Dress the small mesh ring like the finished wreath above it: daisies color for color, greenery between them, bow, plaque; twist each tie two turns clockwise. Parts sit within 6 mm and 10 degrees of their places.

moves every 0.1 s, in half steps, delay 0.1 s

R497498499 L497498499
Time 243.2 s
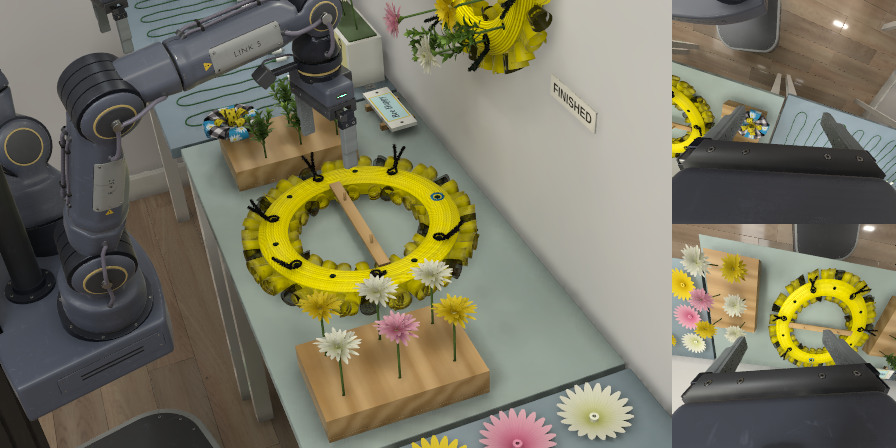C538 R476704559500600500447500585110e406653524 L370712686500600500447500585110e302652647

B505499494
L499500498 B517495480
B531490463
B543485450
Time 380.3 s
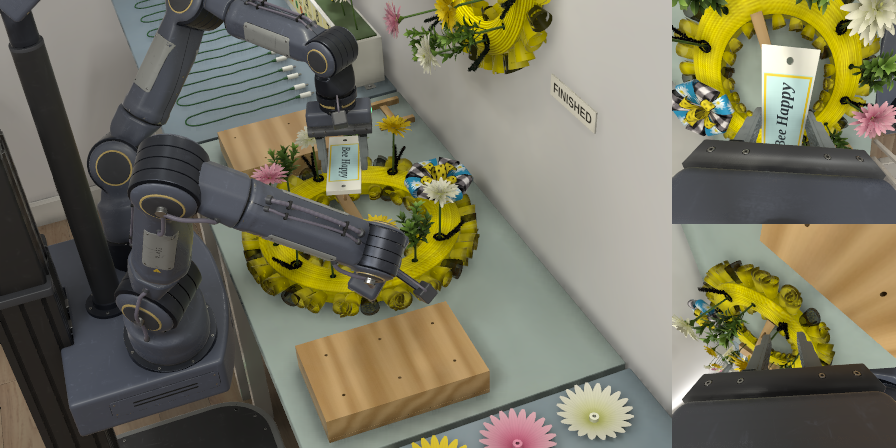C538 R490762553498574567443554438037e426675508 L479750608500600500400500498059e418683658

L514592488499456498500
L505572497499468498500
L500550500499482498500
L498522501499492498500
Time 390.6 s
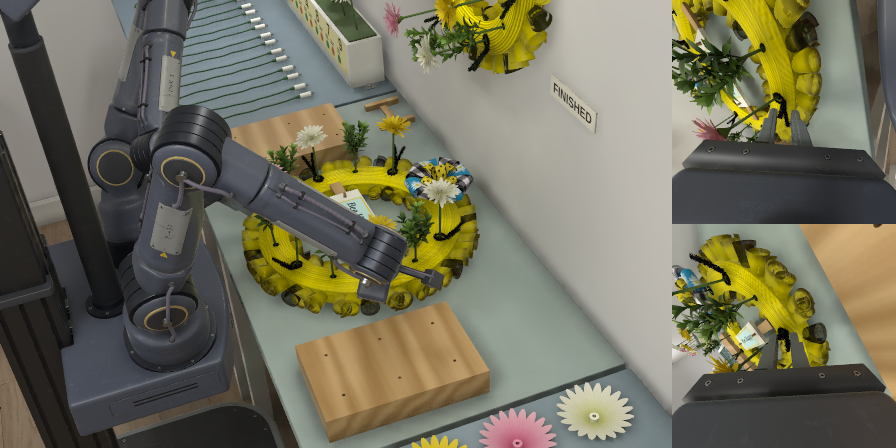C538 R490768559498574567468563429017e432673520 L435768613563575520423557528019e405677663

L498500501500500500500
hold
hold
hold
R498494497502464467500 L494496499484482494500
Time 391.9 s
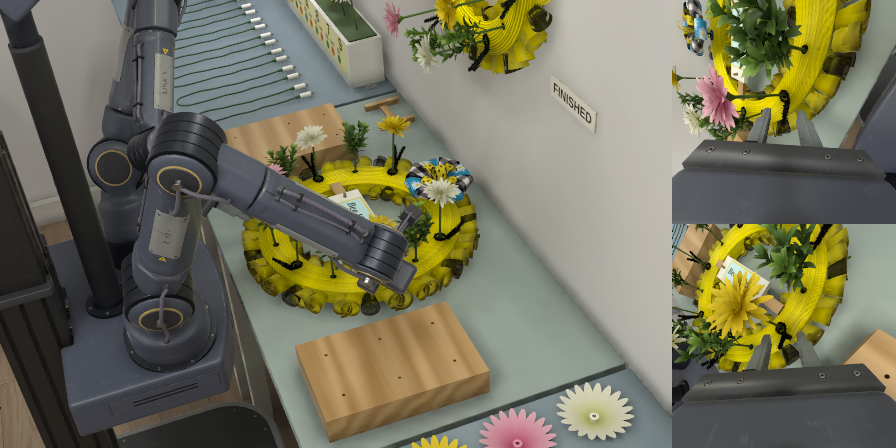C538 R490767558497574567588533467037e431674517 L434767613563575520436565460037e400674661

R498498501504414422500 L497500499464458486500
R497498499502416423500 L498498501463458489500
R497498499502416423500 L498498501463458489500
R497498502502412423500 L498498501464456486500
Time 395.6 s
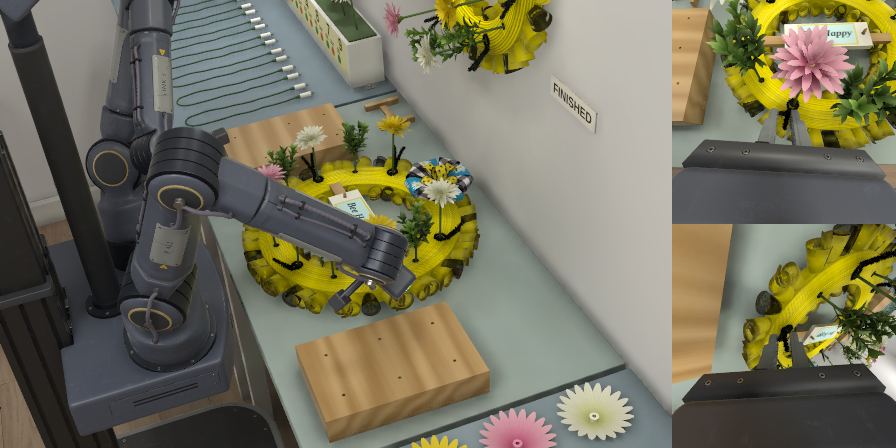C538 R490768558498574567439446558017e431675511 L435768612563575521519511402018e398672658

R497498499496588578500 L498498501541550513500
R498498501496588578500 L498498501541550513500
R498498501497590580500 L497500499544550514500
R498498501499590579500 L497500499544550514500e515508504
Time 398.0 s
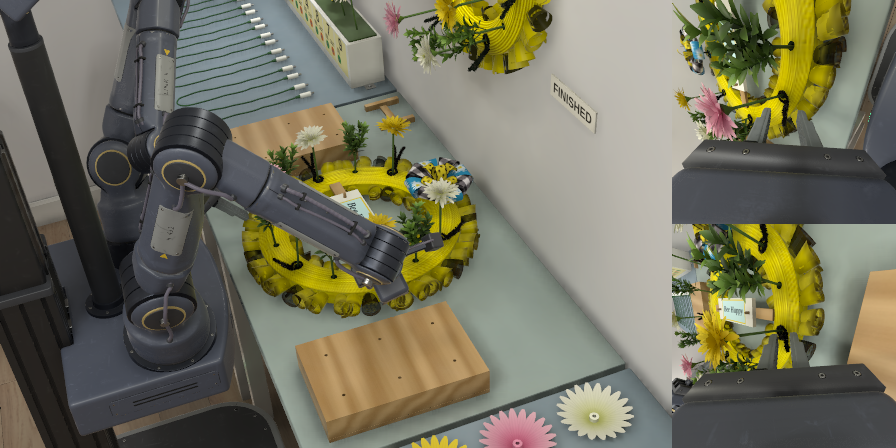C538 R490768558497574567537563432017e433673519 L434767612563575521430567475037e401674661

L498500501427414475500
L498500501427414475500
L497498499427414475500
L497498499427412475500
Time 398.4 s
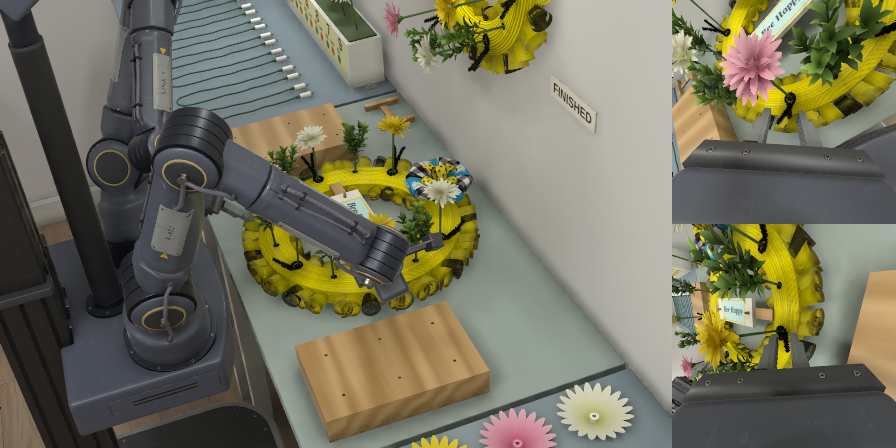C538 R490768558497574567537563432017e433673519 L434767612563575521480542411037e398673660

L498500501427412475500
L498500501427412475500
L497500499428416477500
L500502500427414475500
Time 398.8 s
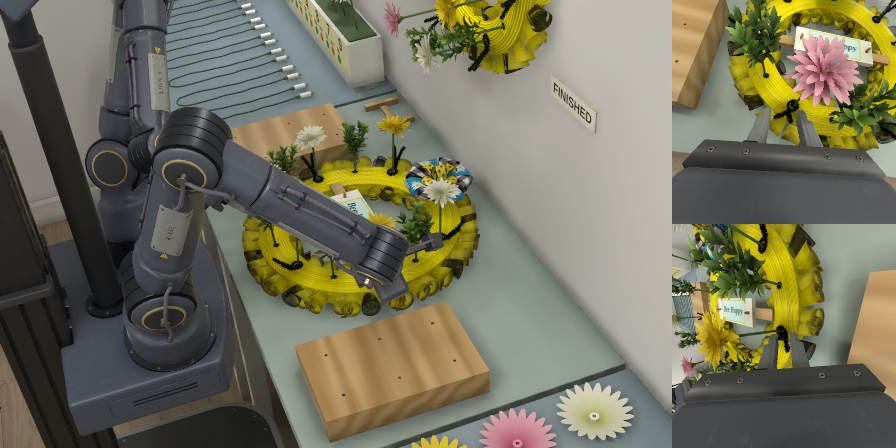C538 R490768558497574567537563432017e433673519 L434767612563575521545487411037e394671658

L504504502432420476481
L502504503458450485500
hold
L497500499497498499500
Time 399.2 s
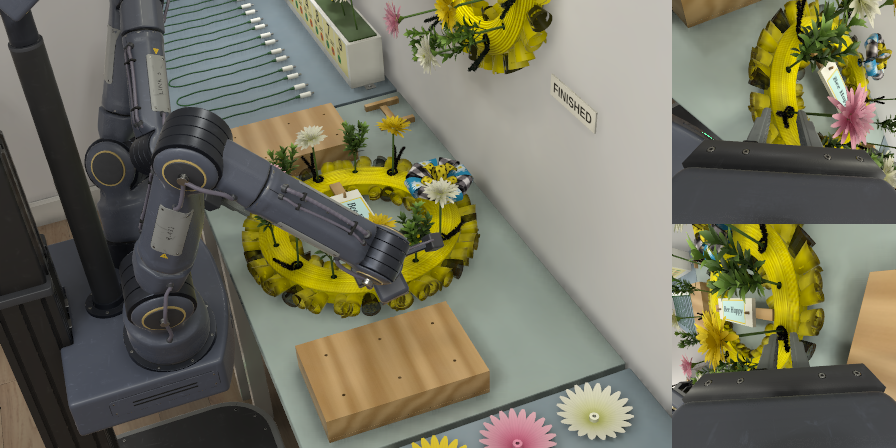C538 R490768558497574567537563432017e433673519 L435768613563575521575447460037e393670656

hold
hold
hold
hold
L497498499531536510500e509506506
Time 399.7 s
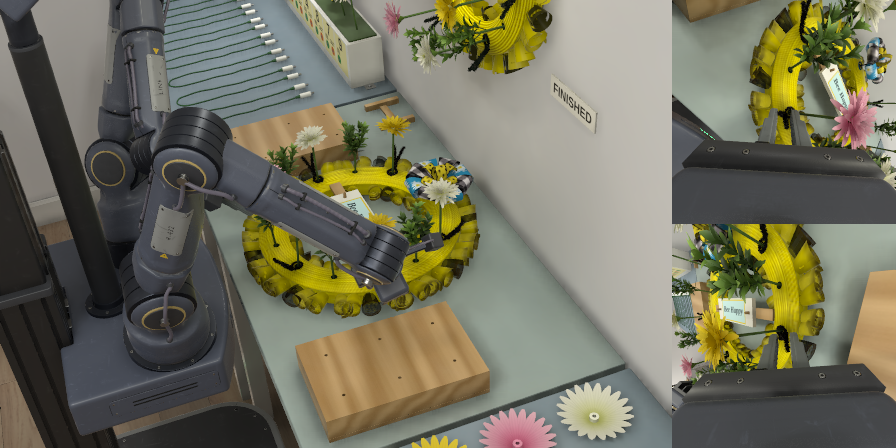C538 R490768558497574567537563432017e433673519 L435768613563575520575447462018e393670657

L497498499560570519500
L498498501569582523500
L498498501572584523500
L497500499572586523500
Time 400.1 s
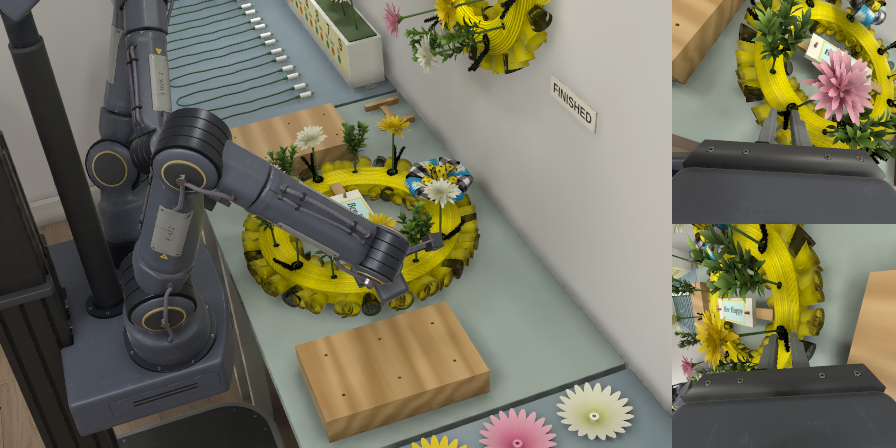C538 R490768558497574567537563432017e432674519 L435768612563575521549482415018e395671658

L497500499572586523500
L498500501572584523500e519508506
L498500501569580523519
L498500501542550515500
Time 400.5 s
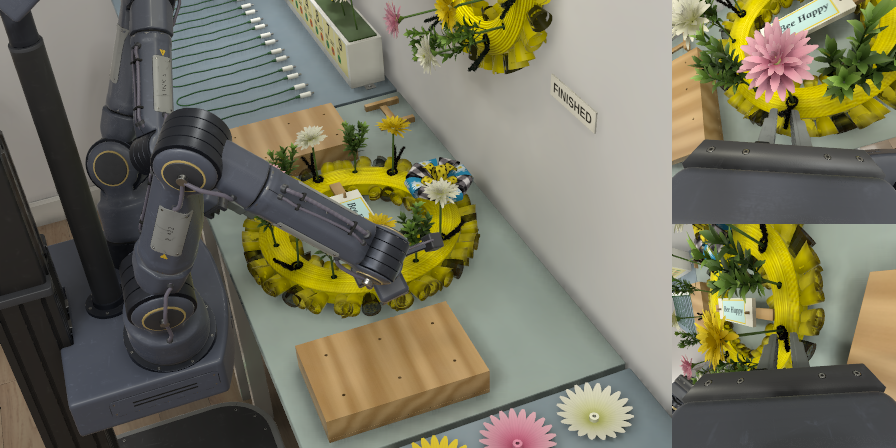C538 R490768558497574567537563432017e432674519 L435768612563575521487537408018e398673659

hold
L497498499
hold
hold
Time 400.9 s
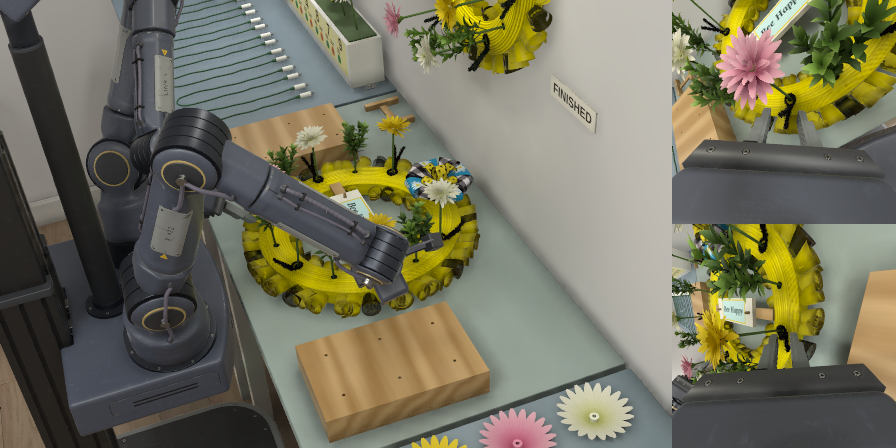C538 R490768558497574567537563432017e432674519 L435768612563575521472547416037e399673659

L498498501496494498500
L496496501470464489500
L492492498442432479500
L493494500430418476500
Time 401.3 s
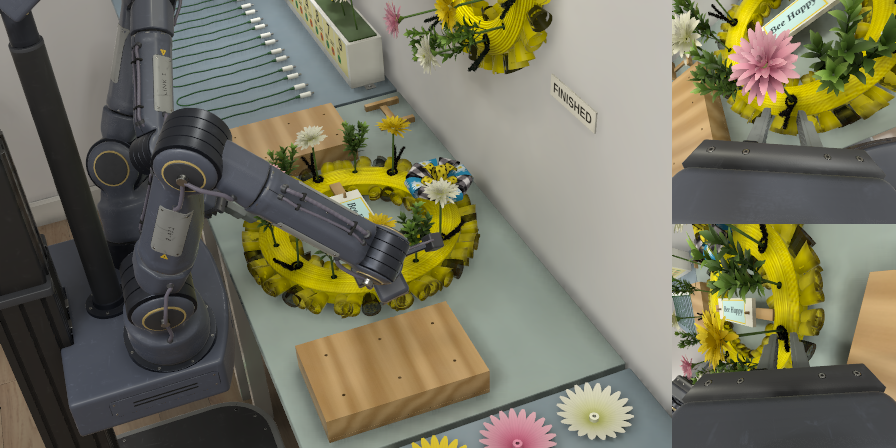C538 R490768558497574567537563432017e432674519 L435768612563575521491534406037e398673659

L496498501428414477500
L498500501427414475500
L497500499427416475500e493496497
L497498499428416477500
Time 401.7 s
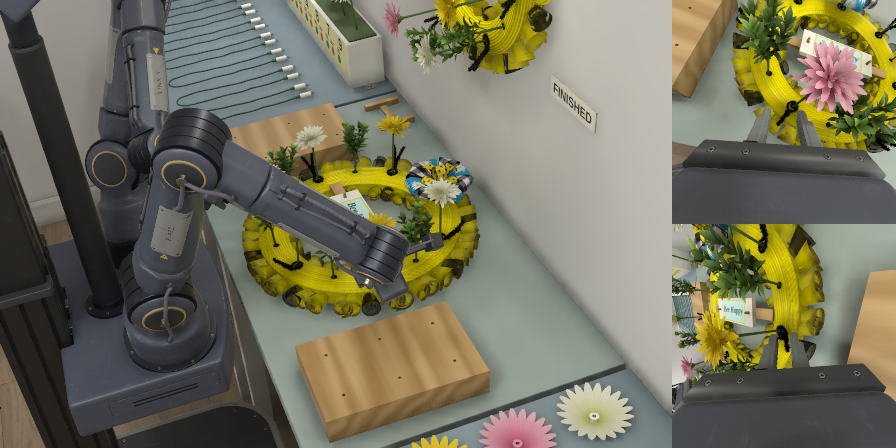C538 R490768558497574567537563432017e432674519 L434767612563574521552478418037e394671658

L498498501428414477500
L498500501427414475500
L497500499427414475500
L497498499427412475500
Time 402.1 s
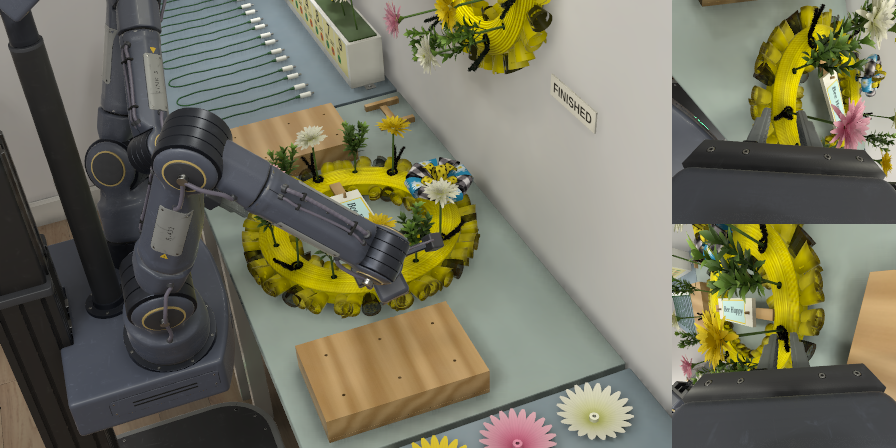C538 R490768558497574567537563432017e433673519 L434767612563575520577438486037e391670657

L498498501427412475500
L501502502428416477500
L502506503431420477481
L501504502458450485500
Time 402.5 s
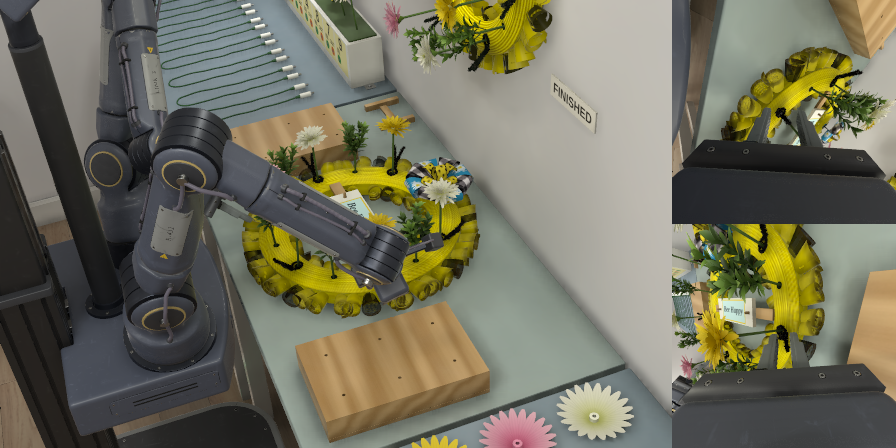C538 R490768558497574567537563432017e433673519 L435768612563575521549441565037e389669655

hold
L497500499497498499500
hold
hold
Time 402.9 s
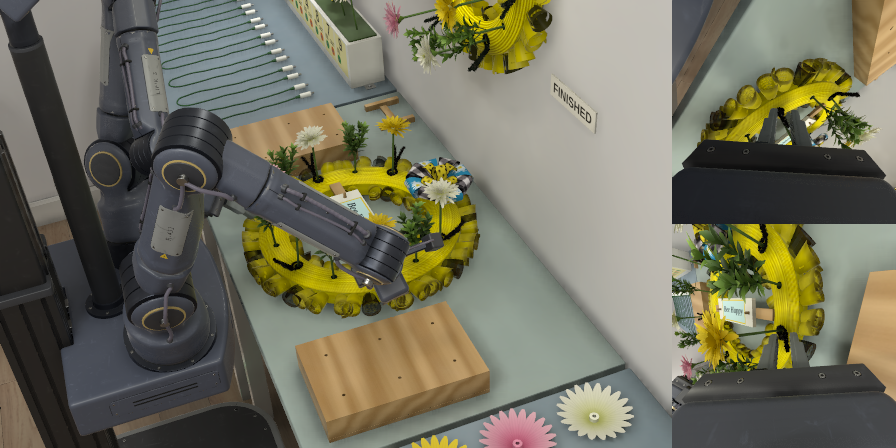C538 R490768558497574567537563432017e433673519 L435768612563575521535449578018e390669655

R498498501499502503500 L498500501506506501500
R498498501499514513500 L498498501527532508500
R497498499499528523494 L498498501550558516493
R496498501498534528500 L497498499560570519500e512506506
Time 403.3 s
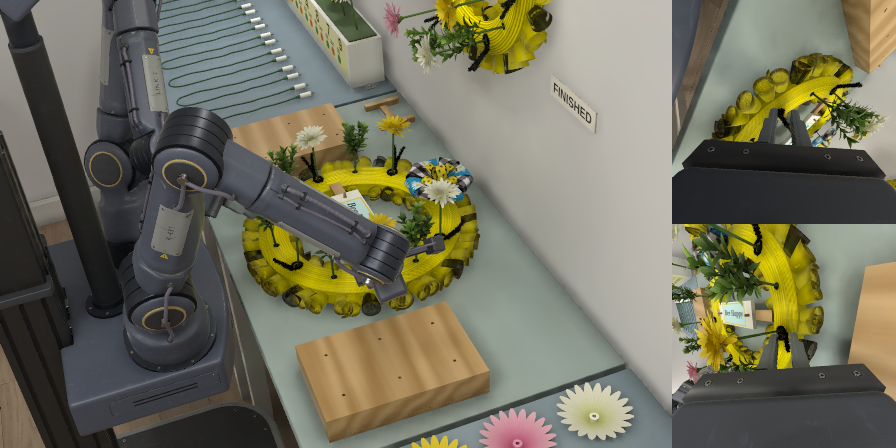C538 R491768558497574567527565429017e433673519 L435768613563575521549440563018e390669655

R498498501499534530500 L497500499561572521500
R498498501500534532500 L498500501564574522500
R498498501499534530500 L498498501563574520500
R498498501499534530500 L498498501560574519500
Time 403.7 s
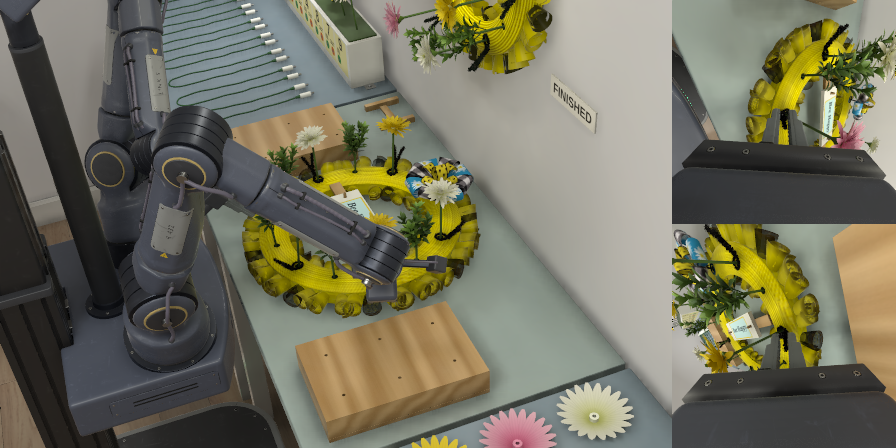C538 R491768558498574567492567426011e433673520 L435768612563575521577436496011e392670656

R497498499499530527500 L498498501557568519500
R497498499500520517500 L497500499537542511500
L497498499514516503500
R498498501498502501500 L497498499503504501500
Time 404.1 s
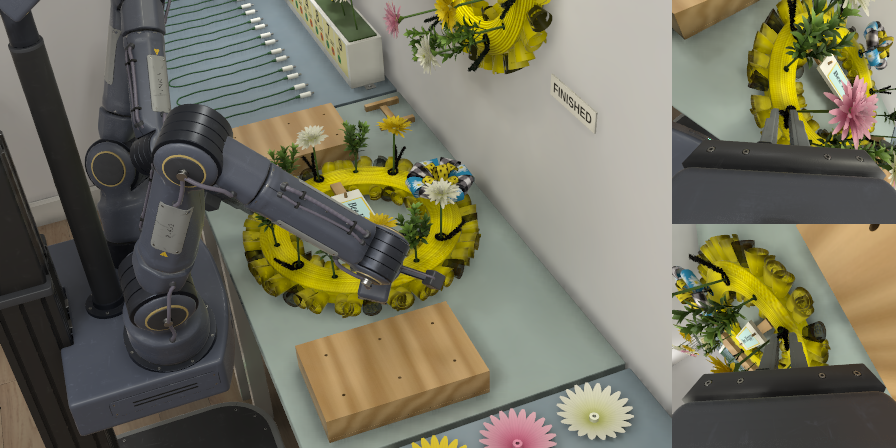C538 R490768558498574567469563429014e433673521 L435768612563574521572453448014e394671657

hold
hold
R498500501500500500515 L497498499500500500514
hold
hold
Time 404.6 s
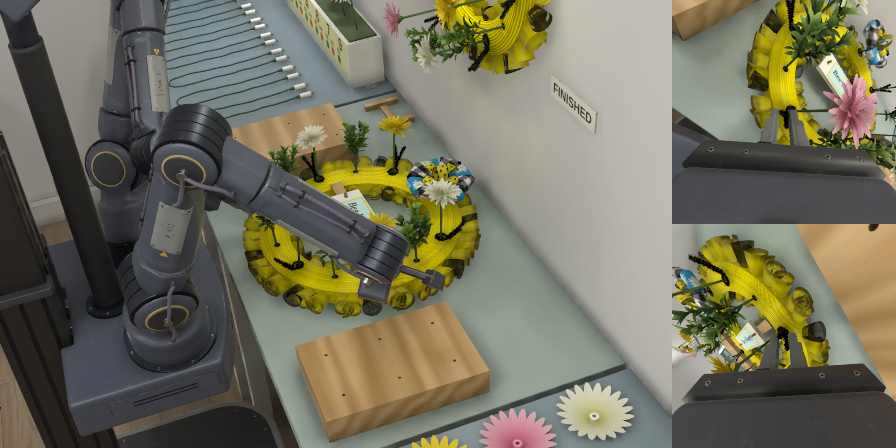C538 R490768558498574567469563429013e433673521 L435768612563574521572453448014e394671657

hold
hold
hold
R496494498 L496496501
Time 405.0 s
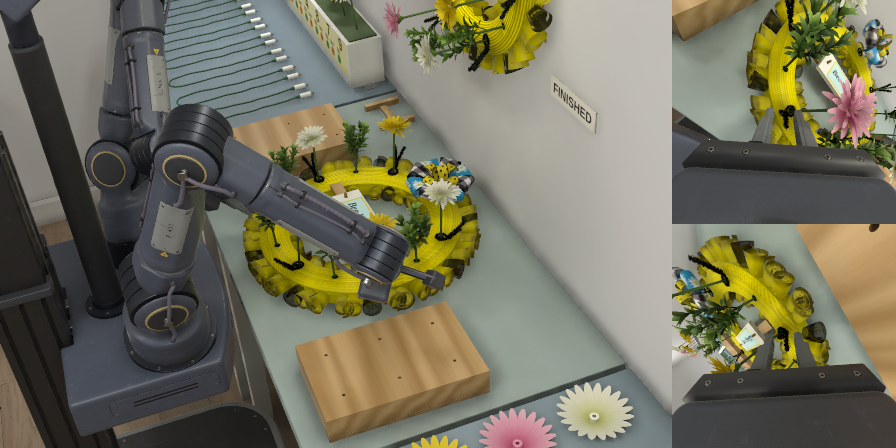C538 R491768558498574567469563429029e433673521 L435768612563575521572454448028e393671657

R497482485 L483484497
R499466471501496497508 L468464493498498501509
R507456461500478483500 L454442490488490501500
R516452460502456467500 L447430493477482499500
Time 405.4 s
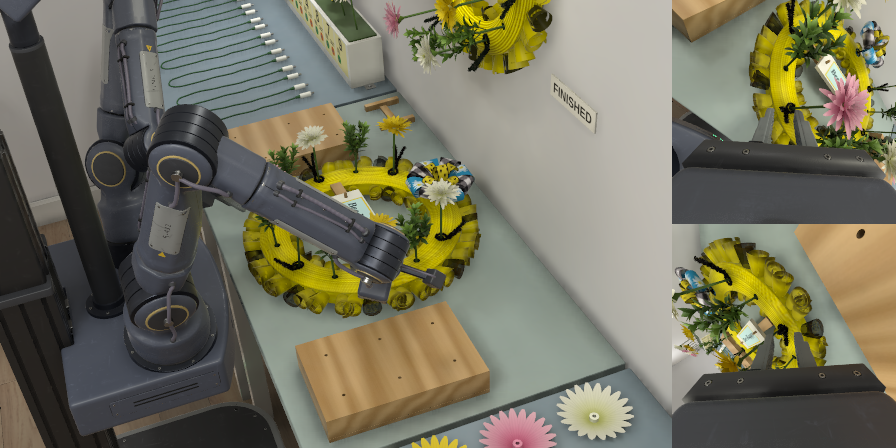C538 R491765555497574567470563429029e430673520 L432764612563575521572454448028e387670658

R525458473503444459500 L453432506470474499500
R531470488504440456500 L469442519466470500500e318532519
R538478498506438452500 L483444529458466500500e335548512
R543484509507430447500 L499446547448456502500
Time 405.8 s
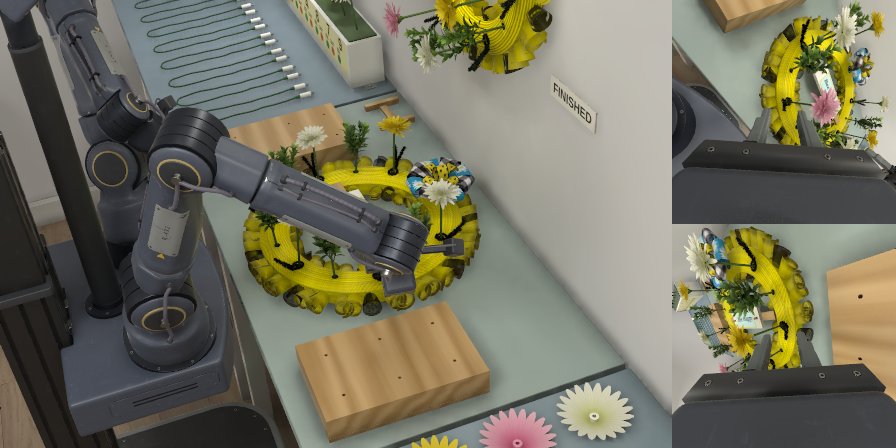C538 R496756549493574566518566427037e433674519 L423750613560578516579445473037e350673664

R545490520509420440500 L515448567439442506500
R543496526513416438500 L532460578432434511500
R539498529516416438500 L545474579431428513500
R538502530516418438500 L551486574434424517500
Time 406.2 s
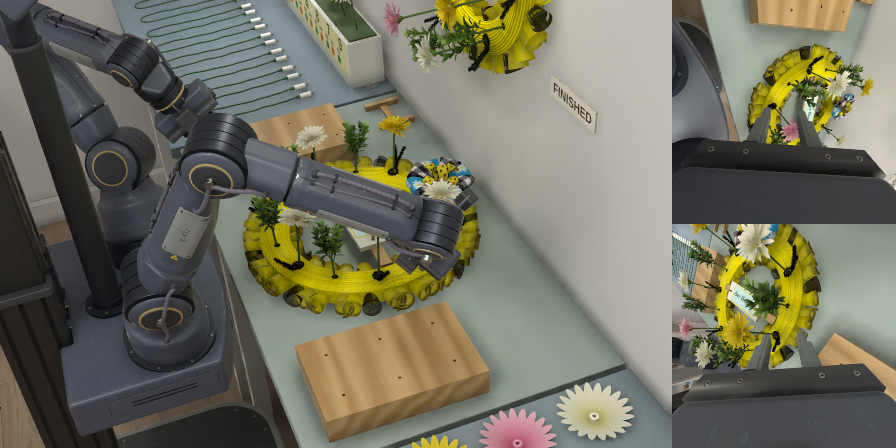C538 R506754552487574566578549460037e443678520 L426740625553585502581449531037e328682663

R534504532518420439500 L555492569437422522500
R531504534519418440500 L558498562438422526500
R531506534521418439500 L559504557442422528500
R531508537523418438500 L562506554443420534500
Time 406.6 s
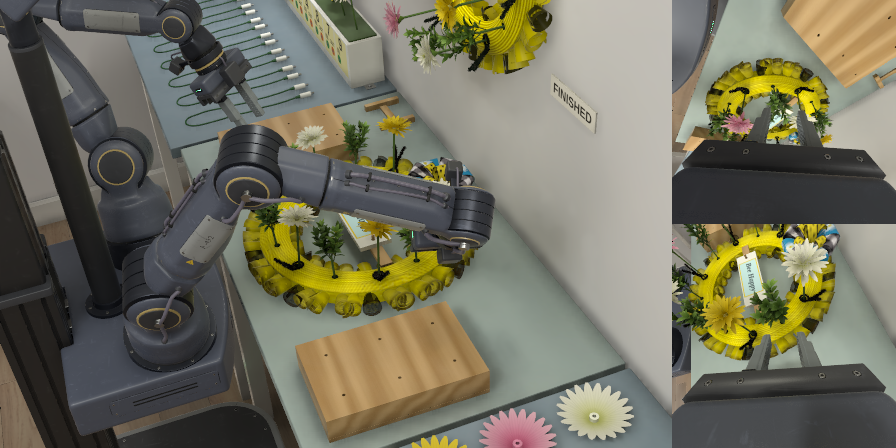C538 R514755559480573565597508521037e452684521 L438738640542590485550491586037e337676659

R531510537524420440500 L563508549447420539500
R530510540528418439500 L565512545449418543500
R531512544528418439500 L569516540453420545500
R531516549529420441500 L571518536458422548500
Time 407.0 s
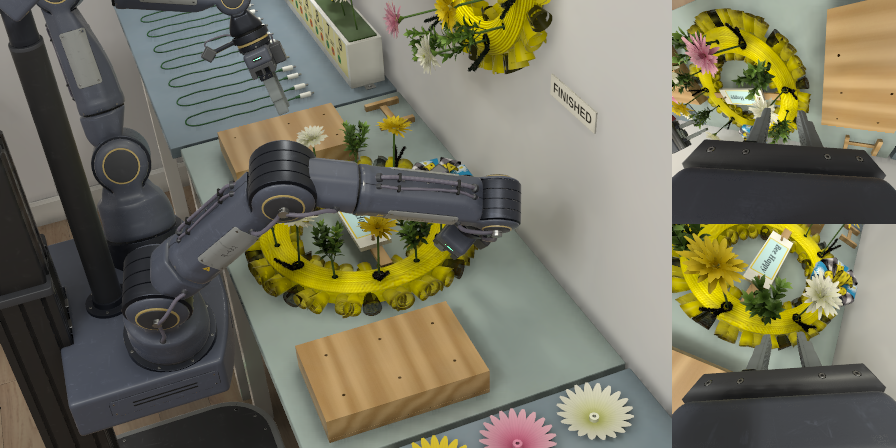C538 R521757568473572564560461570037e462692522 L453740651529591470487535593037e359670663

R530518550527428447500 L572520533462422553500
R522518543521444461500 L575522528464422557500
R513512532515466475500 L580526520469424558500
R504506517508484487500 L585532514473424563500
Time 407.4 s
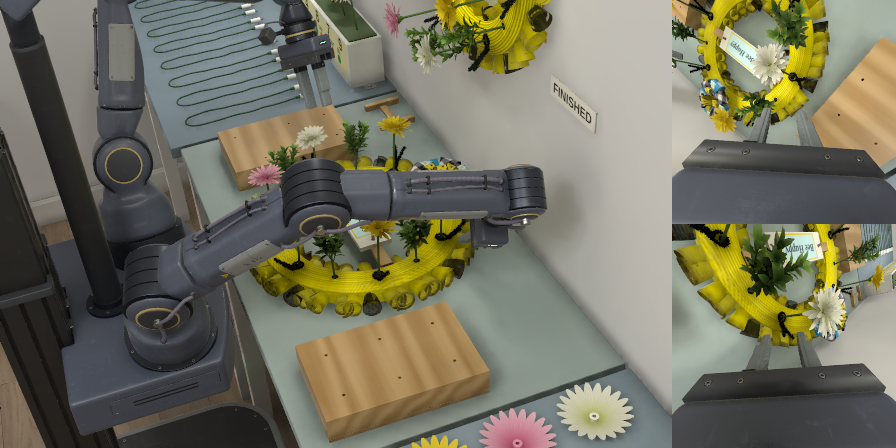C538 R528761578467572562499435576037e471703527 L469744659514588455425540553037e386673670

L588534504474426564500
L587538496479434561500
R497498499500500500500 L585540485485442559500
L581542476489450554500
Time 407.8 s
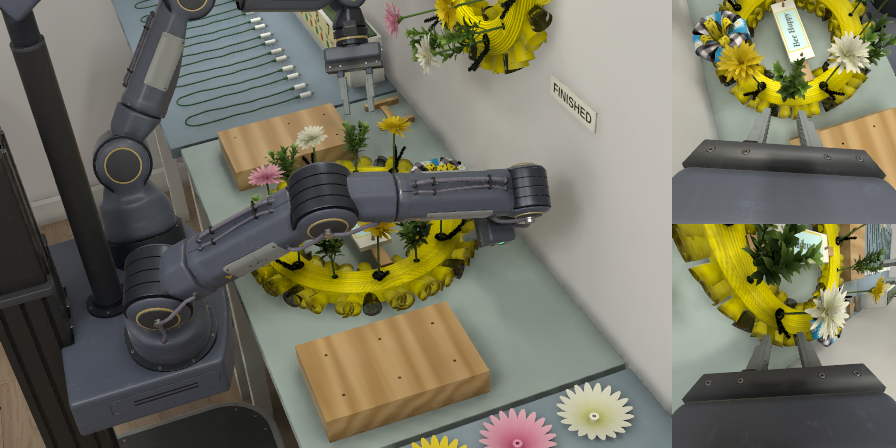C538 R529762580467571562490432573037e472705527 L489752660501582443400501500037e414686672

L567540470492460542500
L544534472495472528500
L521520478499484516500
L508508487500492507500
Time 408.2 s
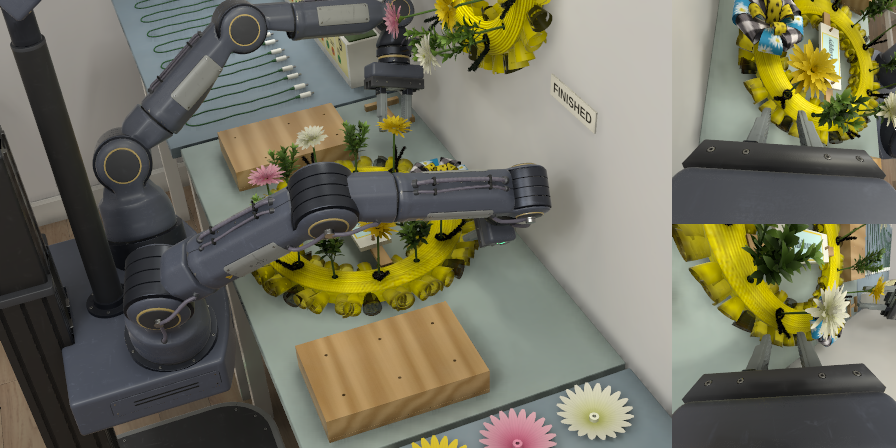C538 R529762580467571562490432573037e472705527 L503761655492577437410467472037e433703669

hold
hold
hold
hold
R494508509 L496510491
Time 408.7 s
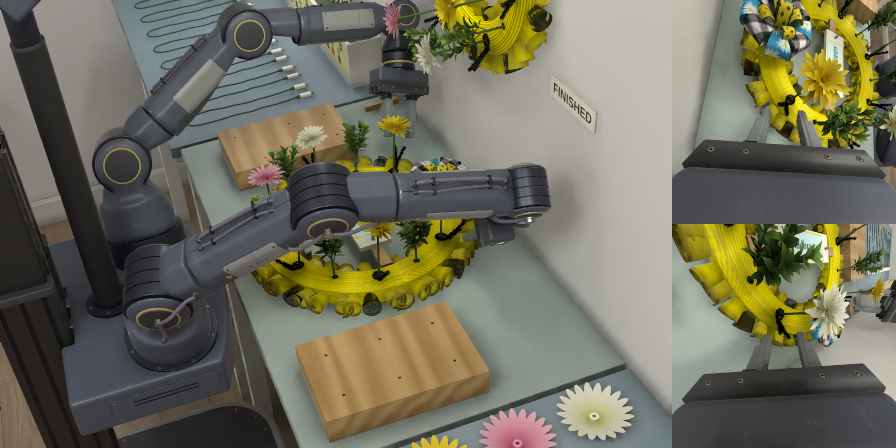C538 R528762580467571562490432573037e472705527 L505762653492577436412464469037e435704668

R488518518 L495522482
R486522522 L494526477
R488520518 L496522481
R490516514 L497516485
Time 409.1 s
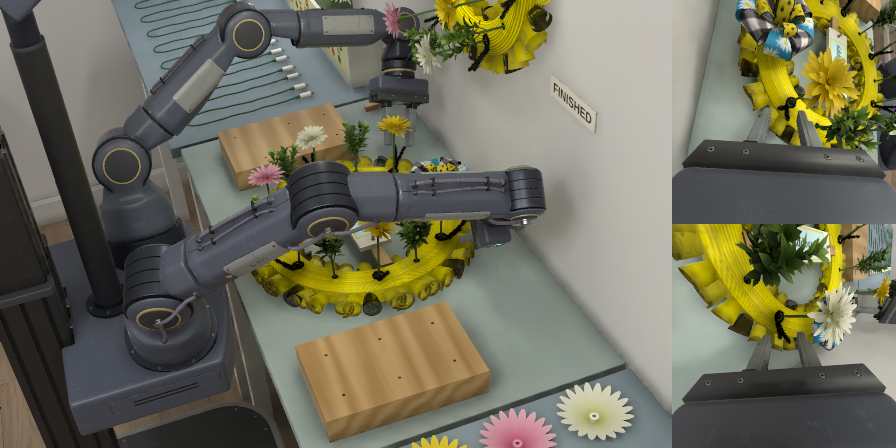C538 R527765583467571562490432573037e472704528 L504766650492577436412464469037e434704668

R494508509500500500483 L496508491500500500480
R495502503 L497502495
R496500501
hold
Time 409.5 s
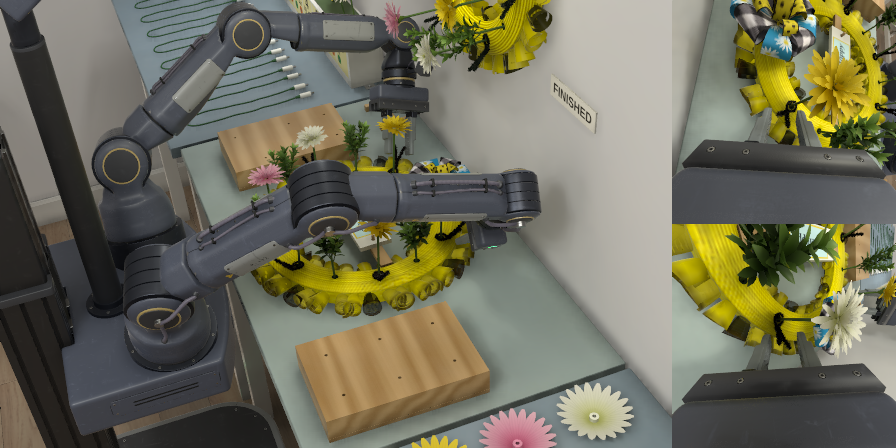C538 R526768585466571562490432573037e473704529 L504768648492577436412464469028e435703667

hold
hold
R497498499498506504500 L497500499498506494500
R497498499485532527500 L497500499496536469500
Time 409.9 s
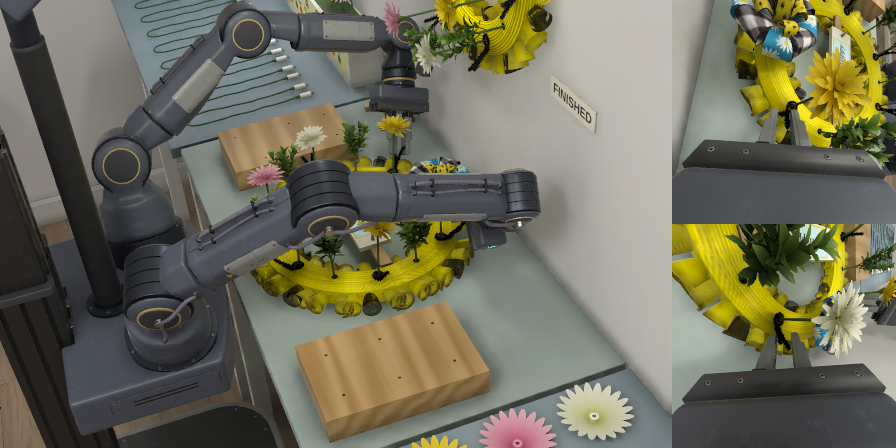C538 R526768585467571562490432573020e472704528 L504768648492577436412464469017e435703667

R497498499470560552500 L497498499493570441500
R498498501466572563500 L498498501491586428500
R498498501464576564500 L497498502490588426500
R498498501465576566500 L498498501490588426500
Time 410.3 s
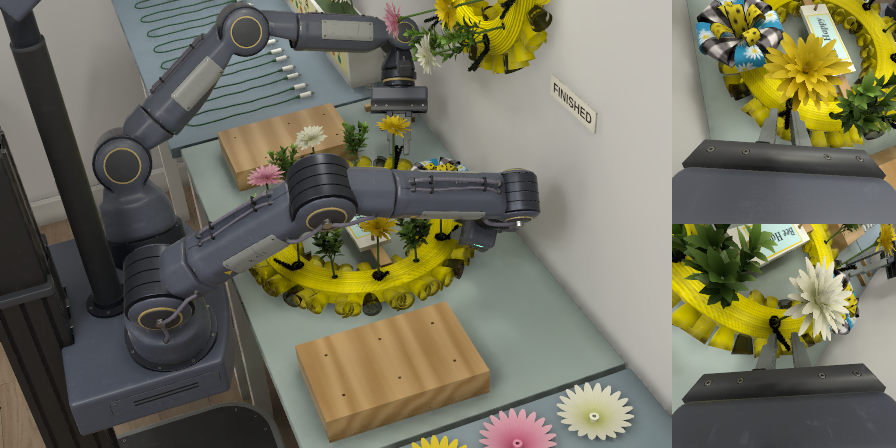C538 R526768585467571562539451578020e472703531 L504768648492577436401499512017e434704670

R497498499465576566500 L498498501491586428500
R497498499463576567500 L497500499490588426500
R496500501463578567500 L497500499491590424500
R497500502463578567500 L497500499492590425500
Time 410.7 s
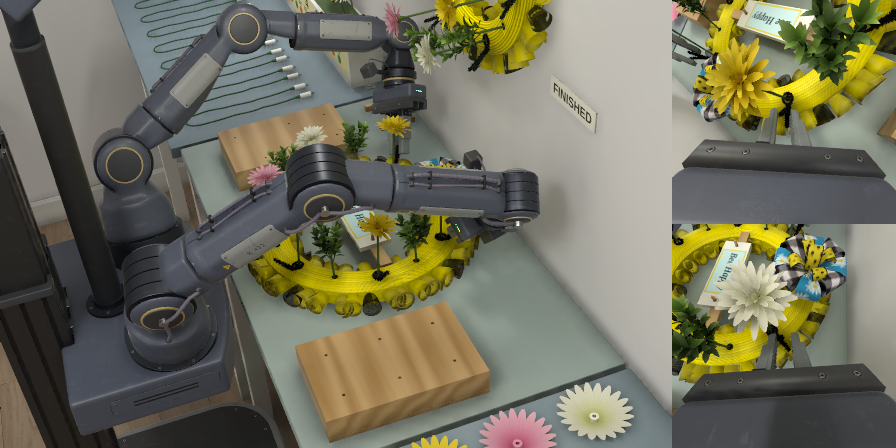C538 R526768585467571562589502546020e472702535 L504768648492576436442549565017e433706674

R497498499465576566500 L497500499491588428500
R497498499465574566500 L497500499490588426500
R497500499464574564500 L498498501490586426500
R498500501462576565500 L498498501490588426500
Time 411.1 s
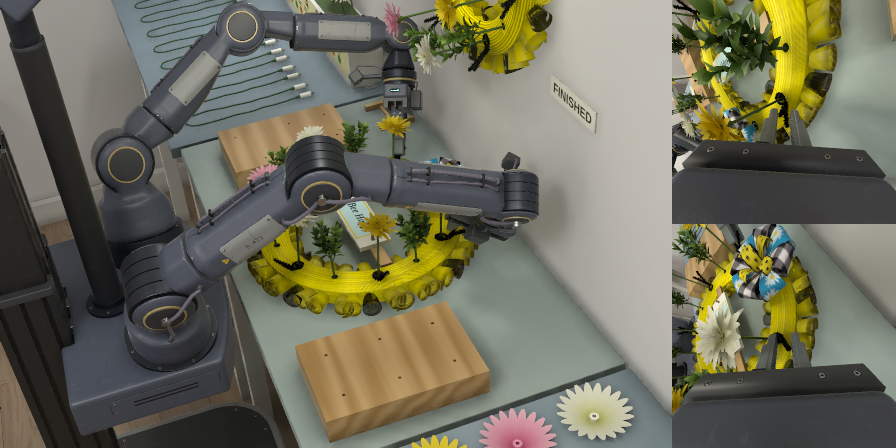C538 R526768585466571562584552485020e471701539 L504768648492576436525564573017e432708678

R498498501463578567500 L497498499492590425500
R498498501463578567500 L497498499491590424500
R497498499467572562517 L497498499491582431520
R497498499480546538500 L497500499495550457500
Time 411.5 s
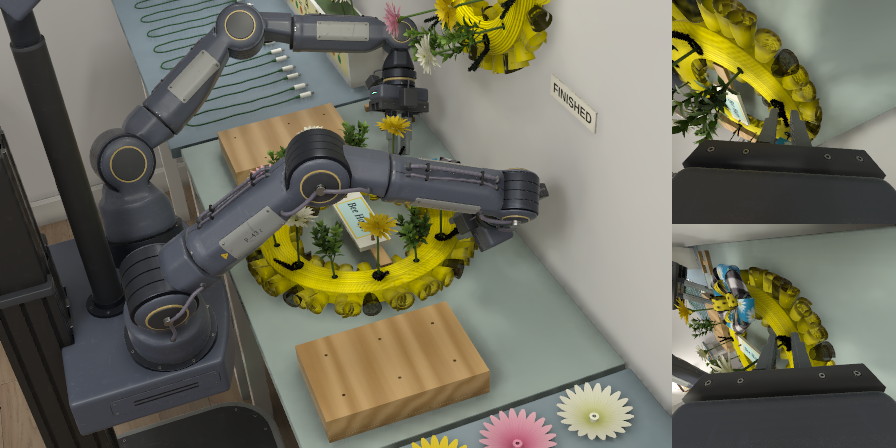C538 R526768585466571562528570434020e471701543 L504768648492576436590533528017e431711682

R497498499492516513500 L497500499499518484500
hold
hold
hold
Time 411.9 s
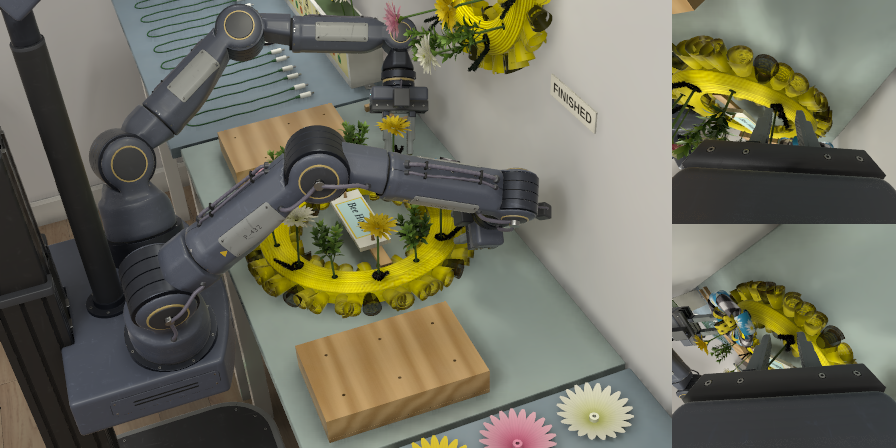C538 R526768585467571562501566425037e471700545 L504769648492576436599515506037e430712683

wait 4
L499498498
hold
hold
hold
R498496497517464469500 L497496502501482516500e502504499
